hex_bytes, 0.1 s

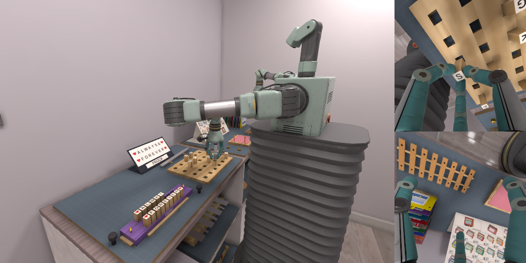R 513 213 1547, 0 100 0, -64 0 -76, 142, tips 0 -82 147, 71 41 147, -71 41 147. L 83 396 870, 0 100 0, -86 0 51, 16, tips 0 14 146, 16 -8 146, -14 -7 146. Base. Camera 492, -1 28 96, 100 2 0

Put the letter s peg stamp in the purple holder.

7FF7FB80380080080000080080080080080080080080080093C8187B67F880E98EFE1800800800800800800800800800800800800
